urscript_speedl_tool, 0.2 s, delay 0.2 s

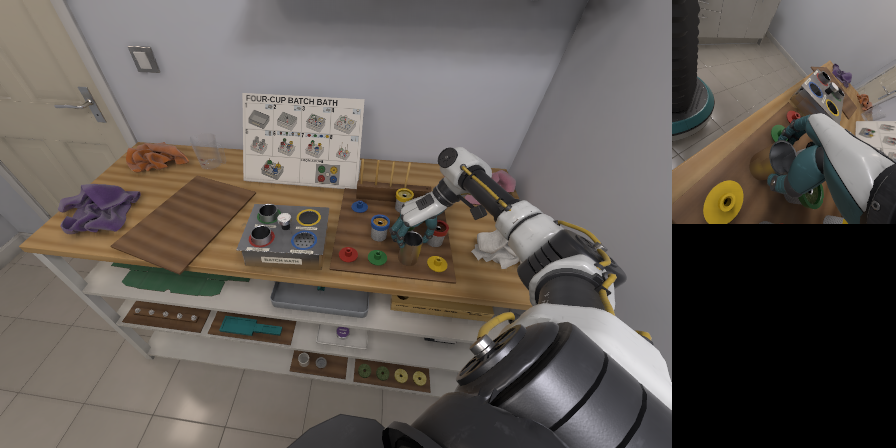R 200 606 549, 0 100 0, -99 0 -13, 50, tips 15 13 125, 24 77 126, 6 80 125, -10 41 66, -22 39 60. Base. Head -37 45. Camera 695, 0 71 71, 100 0 0

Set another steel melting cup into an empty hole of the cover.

speedl(in_tool([-0.007, 0.023, -0.111, 0.00, 0.01, 0.04]), a=5)
rq_move(170)
set_thumb([0.002, 0.016, -0.005])
set_index([-0.001, -0.015, -0.003])
set_middle([0.000, -0.013, -0.005])
set_ring([0.000, 0.000, -0.005])
set_little([0.000, 0.000, 0.000])
set_base([0.000, 0.000, 0.00])
set_head([0.00, 0.00])
